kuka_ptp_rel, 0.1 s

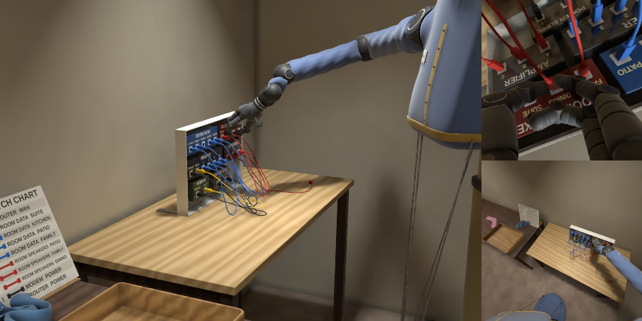R joints 34 81 -51 111 -35 -44 59, 764 -662 1094, 67 -30 -68, 67 64 38, 0, tips 0 -30 170, 15 -3 167, -15 -25 119. Torso joints 920. Base. Camera 827 1846 1573, -4 -97 -23, -100 5 0

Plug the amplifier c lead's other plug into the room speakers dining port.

PTP_REL {A1 -0.06, A2 0.07, A3 -0.01, A4 0.17, A5 0.01, A6 -0.09, A7 0.10}
